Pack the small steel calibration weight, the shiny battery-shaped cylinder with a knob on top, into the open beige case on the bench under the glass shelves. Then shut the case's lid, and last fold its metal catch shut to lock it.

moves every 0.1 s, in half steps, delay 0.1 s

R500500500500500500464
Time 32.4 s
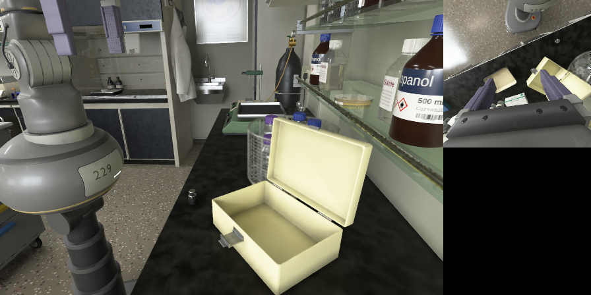C522 R450501359500600500531500595094e390414412

R502506504
R506514512500502500500
R514534528500504500500
R524554545500506500500
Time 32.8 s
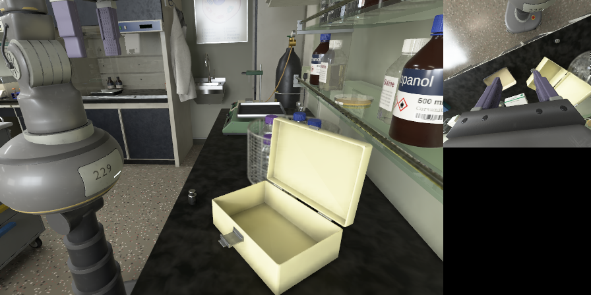C522 R450502360500600500532500595058e390414412

R531576562500508500500
R537590571500510500500
R541598576500512500500
R543602578500512500500
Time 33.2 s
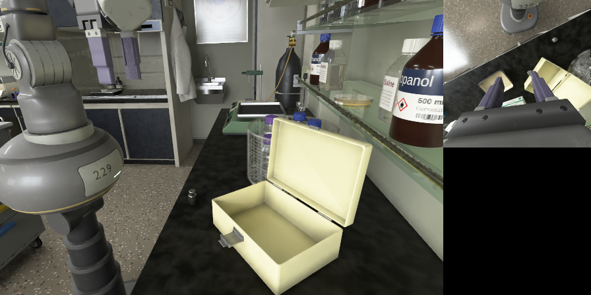C522 R455515370500600500536500593058e393414411

R541602576501516498500
R540604578501520498500
R539604575500526497500
R539606575498532499500
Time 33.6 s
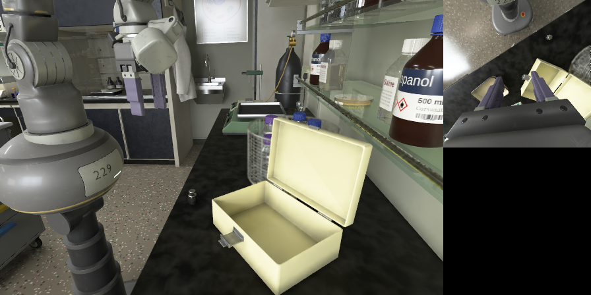C522 R462532383499600500545500589058e404416408

R538606574500534500500
R535606575501534498500
R531608574501534498500
R526610573500534497500
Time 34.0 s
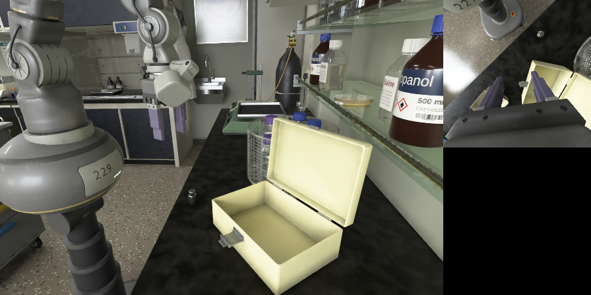C522 R469550395499600500561500579058e420421406

R519612573498532499500
R513612574500526500500
R508612575501522498500
R505612575501520498500
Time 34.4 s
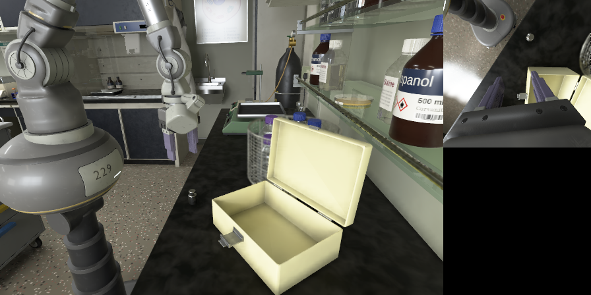C522 R472570408499600500574501567058e439431411

R501612574500518497500
R498612575500518500500
R496608571500516500500
R494602567501516498500
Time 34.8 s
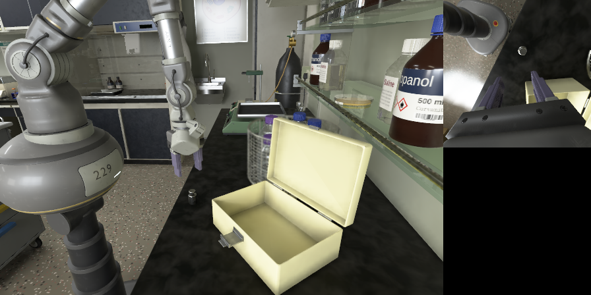C522 R472589420499600500581501558058e455445419

R495582555501512498500
R495560541501508498500
R498534523500506500500
hold
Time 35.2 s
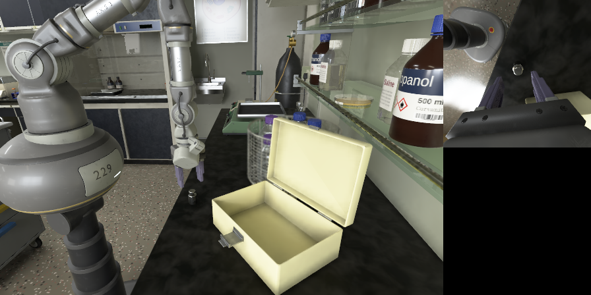C522 R471603429500600500585500552058e464459427

hold
hold
R498500499
R500508500
R499520502
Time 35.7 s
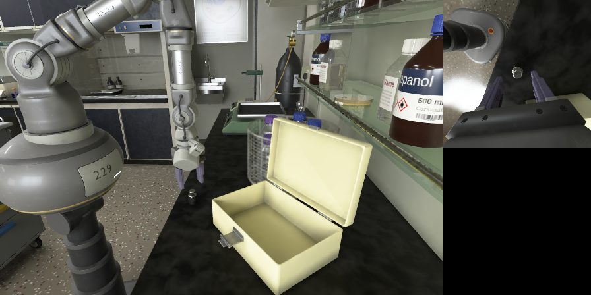C522 R472604430500600500586500551058e465461428

R502540504
R503556502
R503562502
R502558501
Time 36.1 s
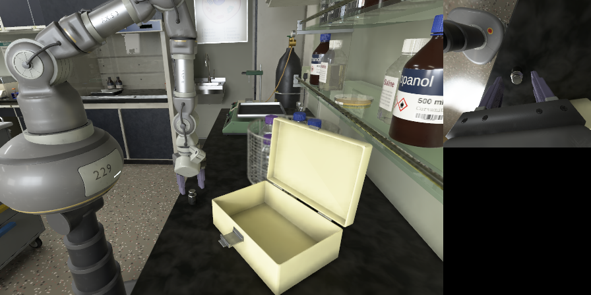C522 R472611430499600500586501551058e468466428

R502544501
R500532500500500497460
R501518498500500497460
R498510499500500500460
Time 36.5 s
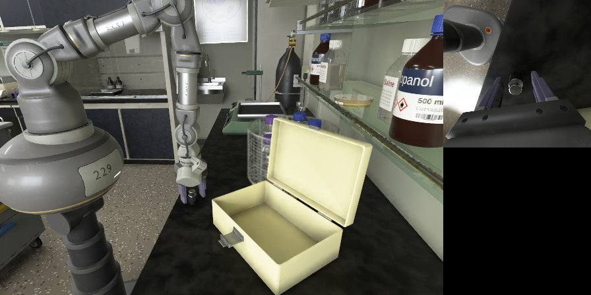C522 R472618430500600500586500551058e471475428

hold
hold
R500500500500500500460
hold
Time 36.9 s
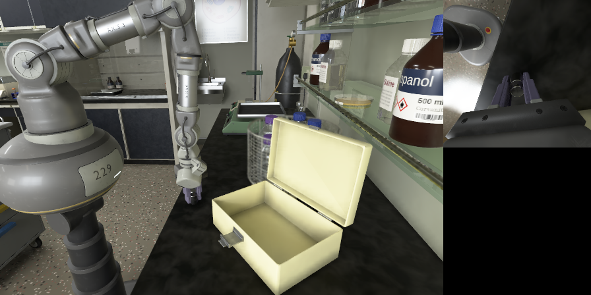C522 R472619430500600500586500551027e472476428

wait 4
R500486500
R501472498
R514452491
R528440478
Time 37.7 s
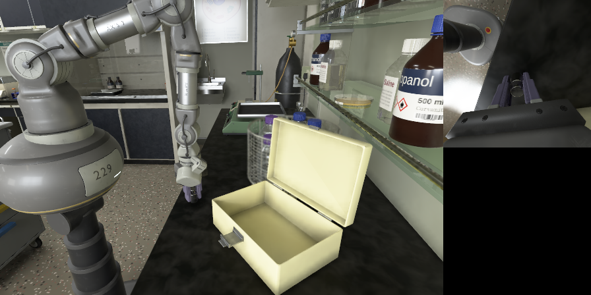C522 R472617430500600500586500551027e471474428

R554428460
R573422447
R587420437
R594422432
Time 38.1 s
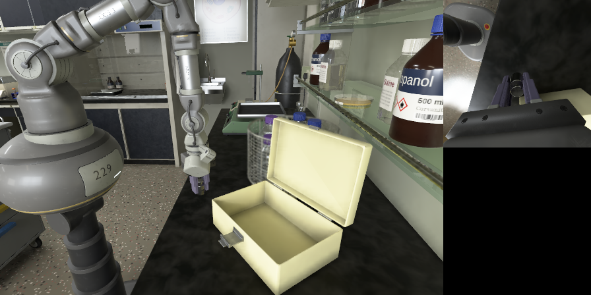C522 R481605424500600500586500551027e467464424

R596430429
R601438425
R605454420
R607466417
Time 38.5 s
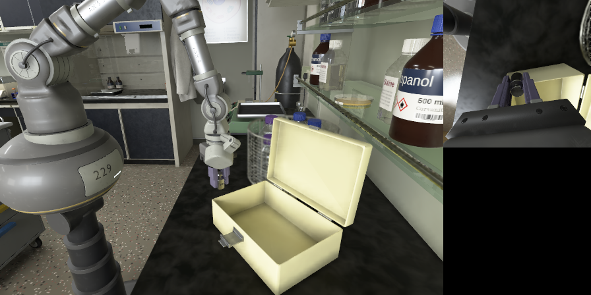C522 R498594412499600500586500551027e464458417

R600478417
R589486424
R567500442
R545516461
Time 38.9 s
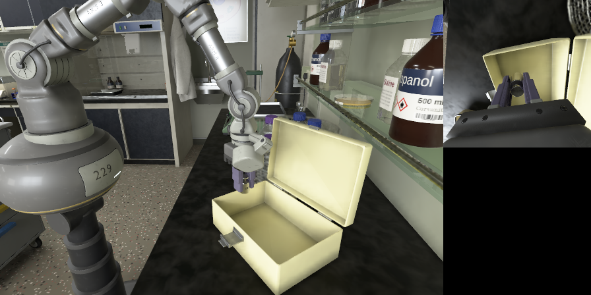C522 R514590398499600500586501551027e466462410

R525528479
R511532491
R502524497
hold
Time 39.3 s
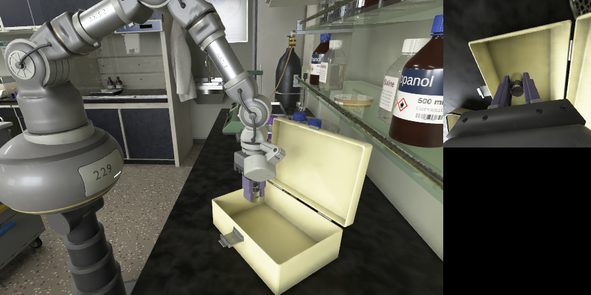C522 R519595394500600500586500551027e469468406

R499502502
hold
R499498502
hold
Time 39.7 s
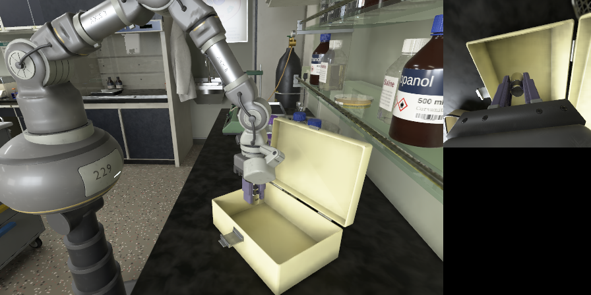C522 R519596394500600500586500551027e469469406

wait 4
R498506499
R498518499
R498544499
R500564500
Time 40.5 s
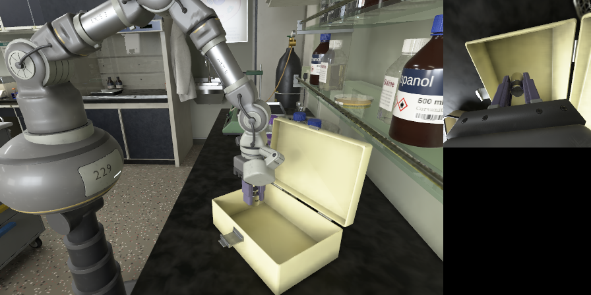C522 R519597394500600500586500551027e470470406

R499580502
R500580500
R498568499
R498552499
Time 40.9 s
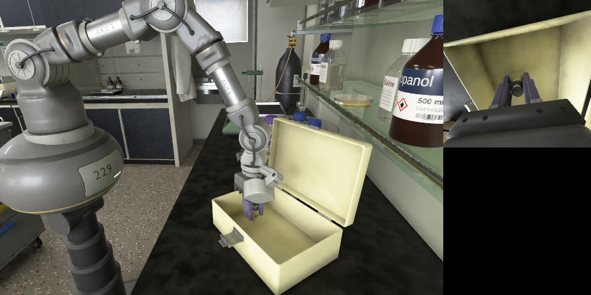C522 R519611394499600500586501551027e473480405

R500536500
R499526502
R500516500
R500508500500500500531
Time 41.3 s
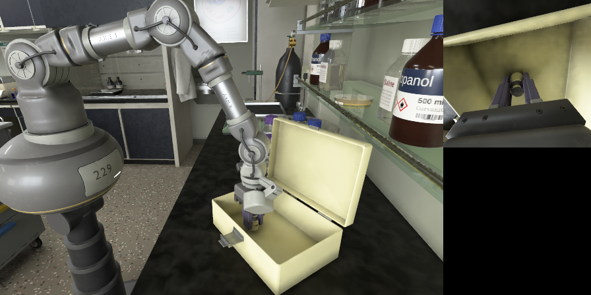C522 R519617394500600500586500551027e475487405

R498504499
hold
hold
hold
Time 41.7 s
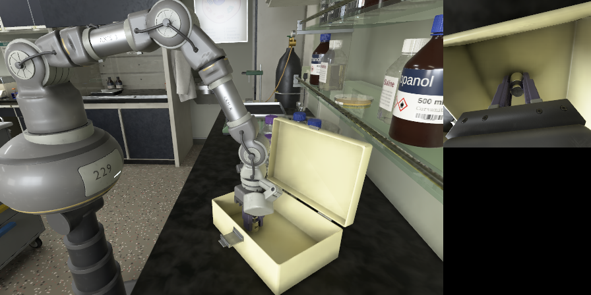C522 R519618394500600500586500551035e475488405

hold
hold
hold
R502486501501500496500
R502470501501500491500
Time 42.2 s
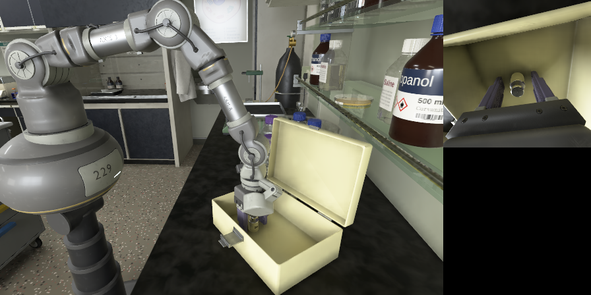C522 R519618394500600500586500551058e475488405

R504438501505502484500
R506414502508502479500
R512402504508504476500
R518400506509504474500
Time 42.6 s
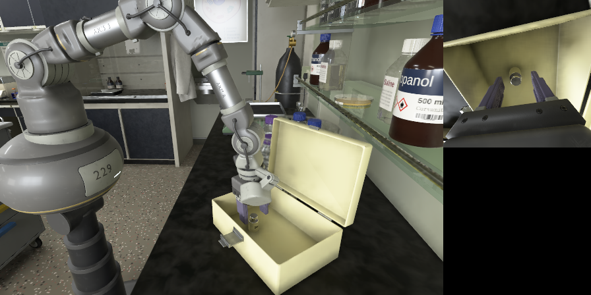C522 R520608394509600503586491550058e472479402

R529394511508504471500
R539384514511504468500
R547374514510504465500
R549368514511504464500
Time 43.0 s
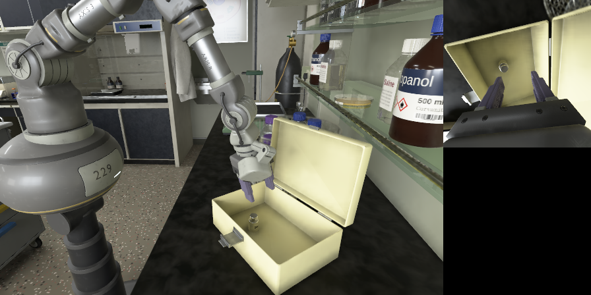C522 R525590396526596507584474547058e465464396

R550368516513504462500
R550372516514504461500
R549380521515504459500
R548392522514504456500
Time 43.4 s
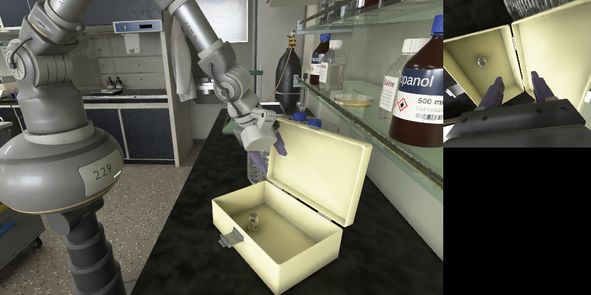C522 R533568399547587512577453543058e454451389

R544414522513504458500
R539440518513502462500
R535464516509502470500
R537478514509502474500e498532454
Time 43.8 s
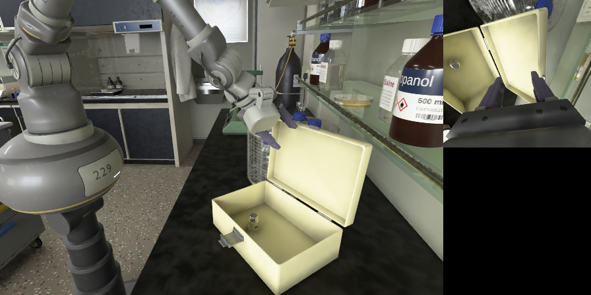C522 R540554402566573517565434538058e446448378

R543488519510504473500
R550494524511506471500
R545498520510506473500
R535500513507504480500
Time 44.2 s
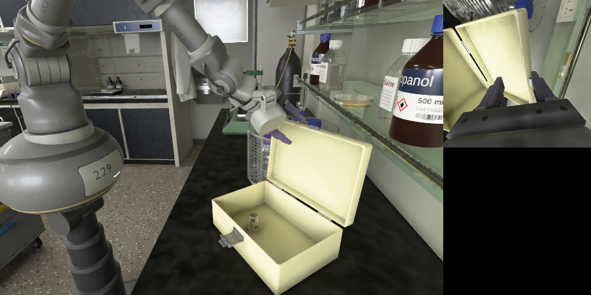C522 R548552405577561518554422532058e447455370

R519500508504502488500
hold
hold
hold
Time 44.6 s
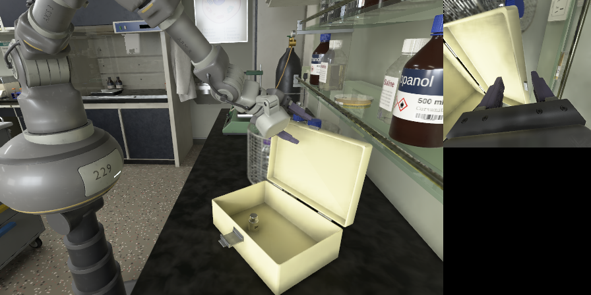C522 R551552407581555519549418530058e449461367

hold
hold
R500502500
hold
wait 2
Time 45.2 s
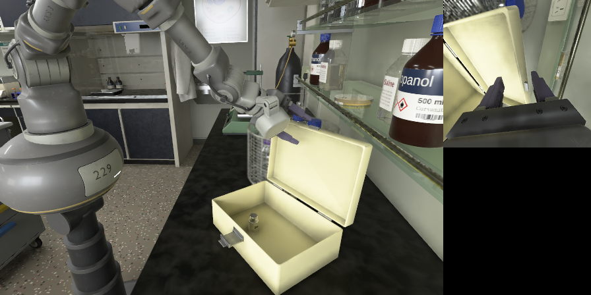C522 R551552407581555519549418530058e449461367

hold
R510508507
R519516514
R534528522
R540532524
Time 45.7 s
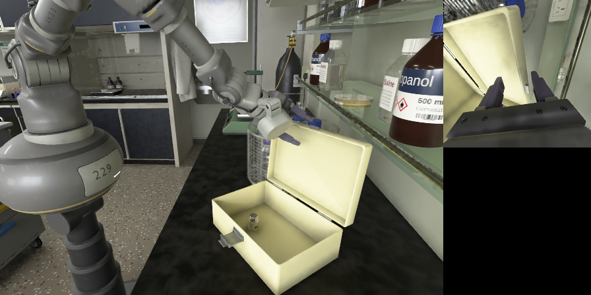C522 R553554408581555519549418530058e451463367

R522528514
R497516498
R462500480
R438490463499500502500
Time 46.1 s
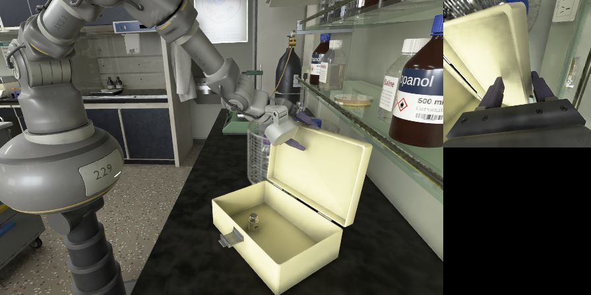C522 R556558410581555519549418530058e455467370

R414488448
R397492438498500503500
R387504431496500505500
R383516430496500505500
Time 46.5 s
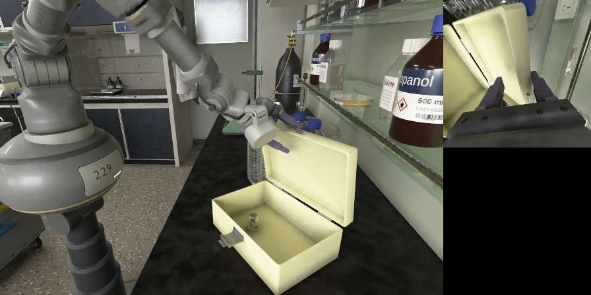C522 R542557401581556518550419530058e446463362

R389536432498500506500
R395554437498500506500
R407578445
R422594454
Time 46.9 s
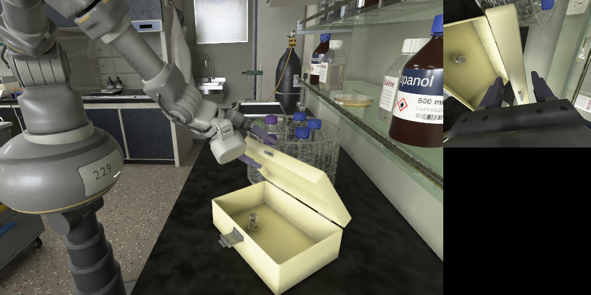C522 R524563390579559517552421532058e434462351

R437606464
R452608470
R462598477
R470582483
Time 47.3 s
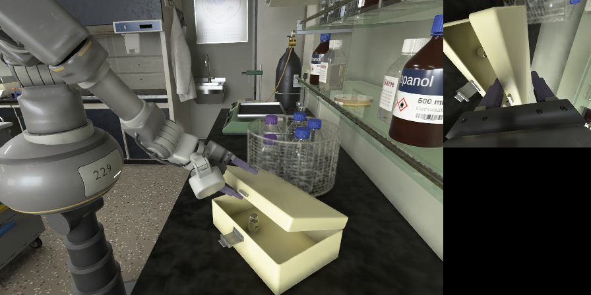C522 R513580384579559517553421532058e428476340

R475560487
R478542489
R480528490
R483518490
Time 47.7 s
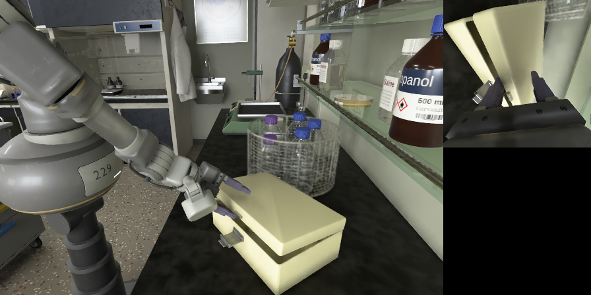C522 R509591381579559517553421532058e426488336

R483514490
R479512485
R468510472
R457508454
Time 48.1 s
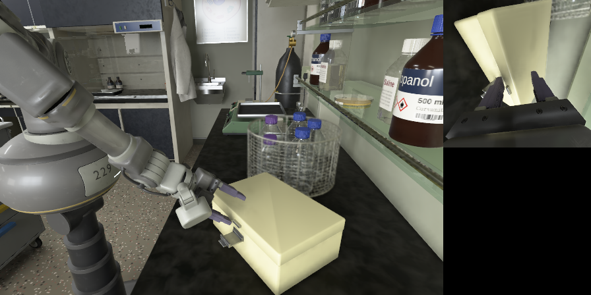C522 R506593379579560517553421532058e424491334

R451506428
R453504412
R463504419
R473502441500500500460
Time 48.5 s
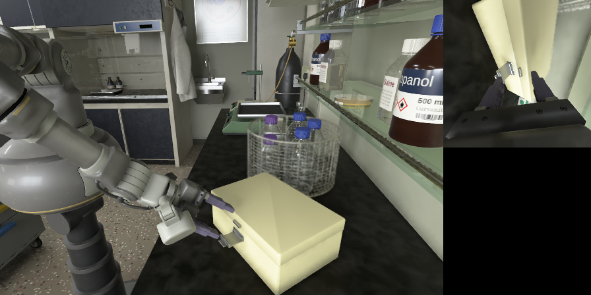C522 R498595368578560517553421532058e411493329

R486502468500500500460
R493502485500500500460
hold
hold
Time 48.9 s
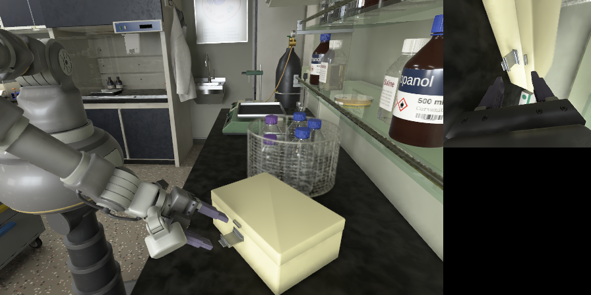C522 R496595362578560517553421532052e402494327

R500498500500500500460
hold
hold
hold
hold
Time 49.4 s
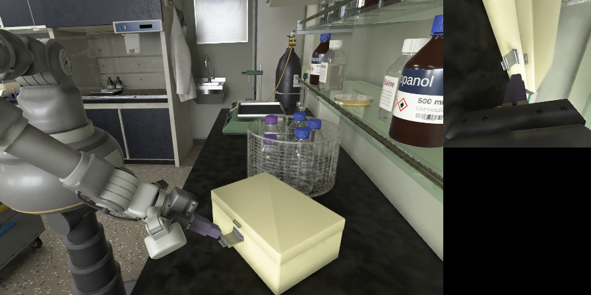C522 R496595361578560517553421532000e402495327

R497512500
R496528499
R490556497
R488576496
R496584502
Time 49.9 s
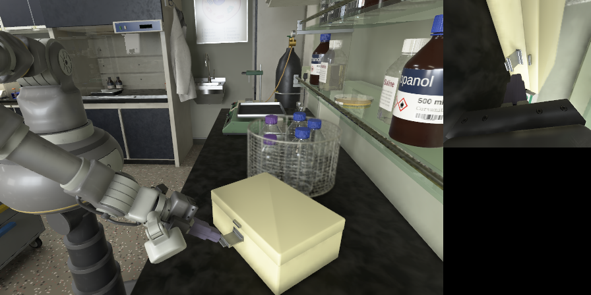C522 R495599361579559517553421532000e402498326

R509574509
R519548514
R519522514
R513488509
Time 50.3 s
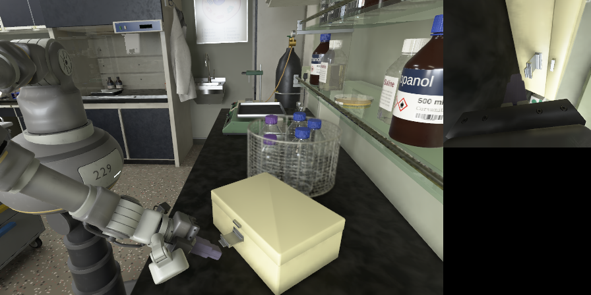C522 R496612362579559518553421532000e403511326

R506466505
R503448502
R505444504
R513446509
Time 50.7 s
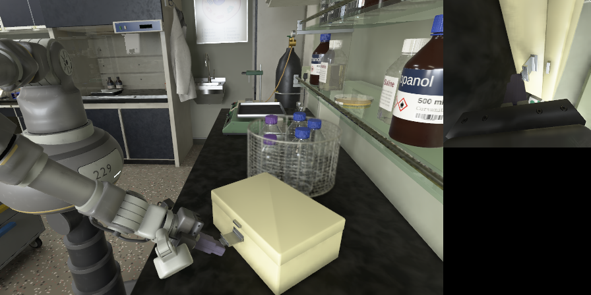C522 R497608363578560517553421532000e405507327

R522450514
R527460517
R532470518
R527482517
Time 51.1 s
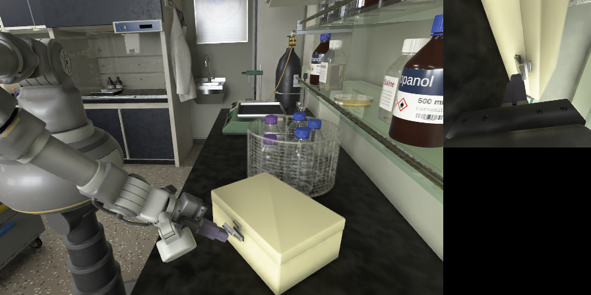C522 R500599365578560517553421532000e409499328

R524488515
R519494511
R515496511
R510498507
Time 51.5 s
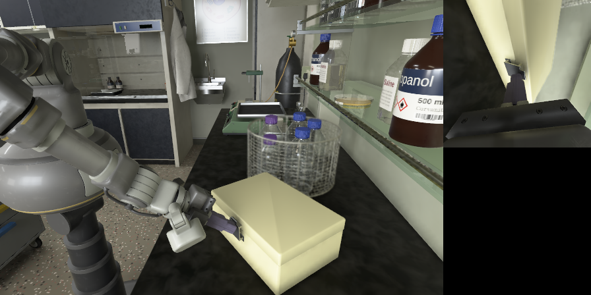C522 R505597367578560517553421532000e413496329

hold
hold
hold
R491494496
R479486492498500503540
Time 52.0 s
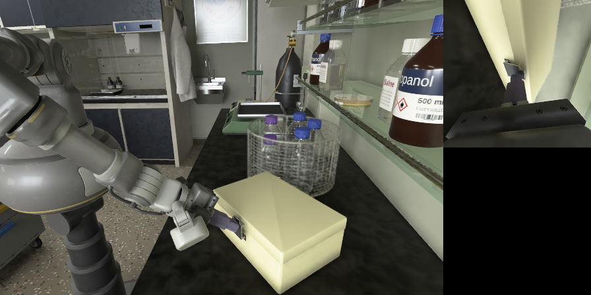C522 R506597368578560517553421532000e415496330

R462464487495500506540
R452442488493500510540
R452422495492500514540
R458414500491500516540
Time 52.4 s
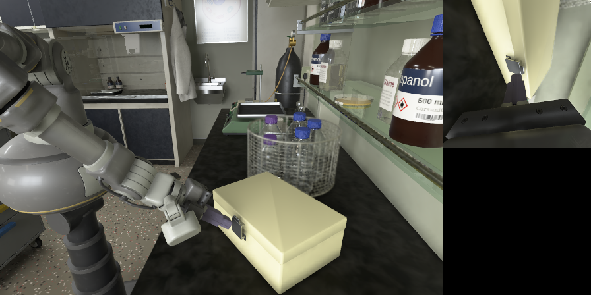C522 R501592367577562516555423533000e412488330

R470424503492500514540
R480444503493500510540
R489470502496500505540
R494486501499500502521
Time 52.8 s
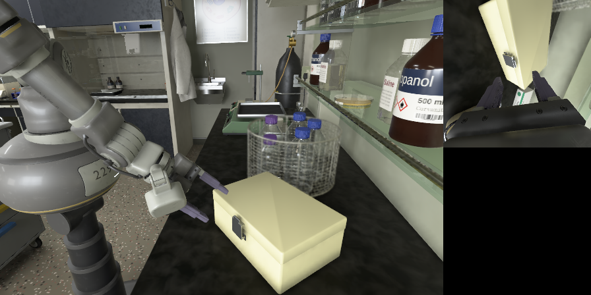C522 R495579367572569512561430537073e412468337

R499496502
hold
hold
hold
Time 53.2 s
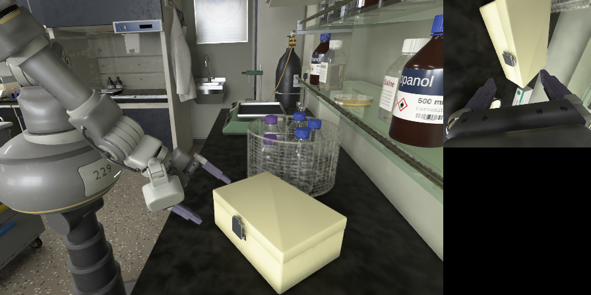C522 R494578367571569512562430537094e412466338

R500500500
hold
R501498498
hold
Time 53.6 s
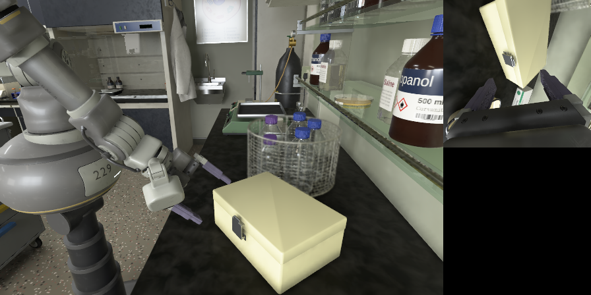C522 R494578367571569512561430537094e412466338

hold
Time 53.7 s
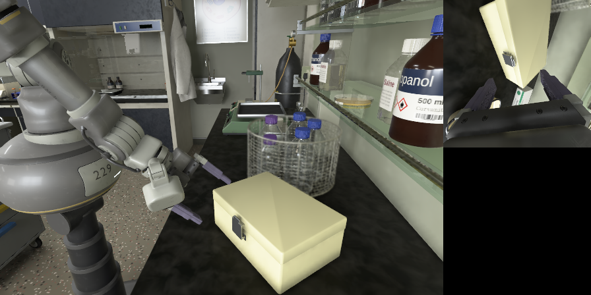C522 R494578367571569512562430537094e412466338

hold
R500500500
hold
hold
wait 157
done
